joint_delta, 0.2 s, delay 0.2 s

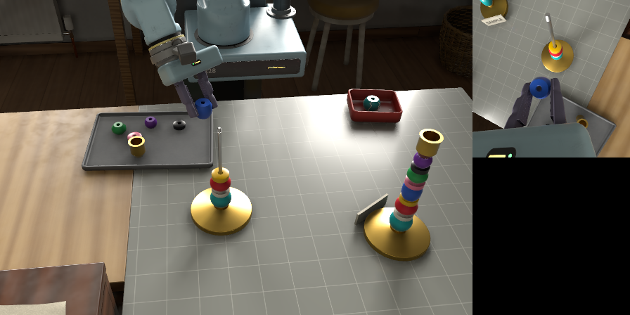R joints -4 33 -32 102 56 58 61, 637 -94 175, 51 34 -79, 55 -84 0, 29. Torso joints 449. Camera 1293 -91 656, -74 8 -67, 10 100 0

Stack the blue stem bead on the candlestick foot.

R453536445362448532672472
